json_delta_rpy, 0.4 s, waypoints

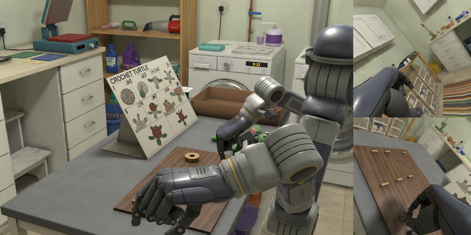R 380 126 64, 0 0 -100, 70 72 0, 1, tips 15 35 124, 16 59 125, 7 44 66, -9 41 58, -21 40 53. L 179 679 225, 36 34 -87, -64 -59 -50, 27, tips 15 -18 124, 15 -76 125, 7 -44 74, -10 -40 66, -21 -39 60. Base. Camera -176 1064 597, 59 -73 -35, -78 -63 0

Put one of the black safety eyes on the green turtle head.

{"right": {"position": {"x": 5.2, "y": -43.6, "z": 8.0}, "rotation": {"roll": 7.4, "pitch": -7.1, "yaw": -5.3}, "grip": 0.00, "thumb": {"thumb_x": 1.3, "thumb_y": 13.6, "thumb_z": -4.6}, "index": {"index_x": 2.1, "index_y": -13.6, "index_z": -5.1}, "middle": {"middle_x": 0.0, "middle_y": 0.0, "middle_z": -2.8}, "ring": {"ring_x": -0.8, "ring_y": 1.9, "ring_z": -2.1}, "little": {"little_x": 0.2, "little_y": 0.5, "little_z": -1.0}}, "left": {"position": {"x": 0.0, "y": -0.3, "z": 0.2}, "thumb": {"thumb_x": 0.2, "thumb_y": -0.3, "thumb_z": 0.0}, "index": {"index_x": 0.4, "index_y": 0.6, "index_z": 0.0}, "middle": {"middle_x": 0.0, "middle_y": 0.0, "middle_z": 0.1}, "ring": {"ring_x": 0.0, "ring_y": 0.1, "ring_z": -0.1}, "little": {"little_x": -0.6, "little_y": -0.1, "little_z": -0.5}}}
